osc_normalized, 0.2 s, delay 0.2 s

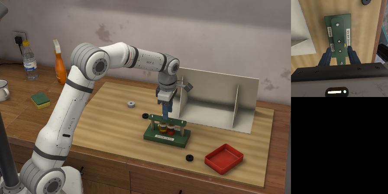R 544 305 139, 0 0 -100, -53 -85 0, 43. Base. Camera 230 -961 1077, 15 82 -55, 98 -19 -2

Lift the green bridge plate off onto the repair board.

[0.000, 0.002, -0.052, 0.000, 0.000, 0.000, 0.22, 0.000, 0.000, 0.000]
